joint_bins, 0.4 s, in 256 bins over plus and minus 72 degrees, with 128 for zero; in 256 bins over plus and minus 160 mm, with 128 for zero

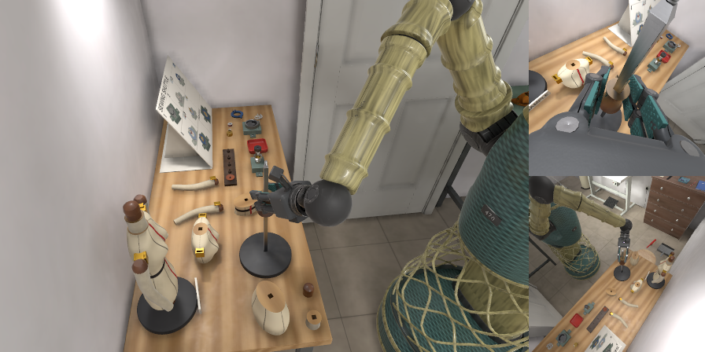R joints 143 -1 30 97 -74 -80 -49, 794 -132 1021, 30 -75 -59, -93 -37 0, 33. Torso joints 486. Base. Camera 953 426 1614, -20 -71 -67, -96 27 0

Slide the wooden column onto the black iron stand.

120 123 123 131 125 135 139 45 128 128 128 128
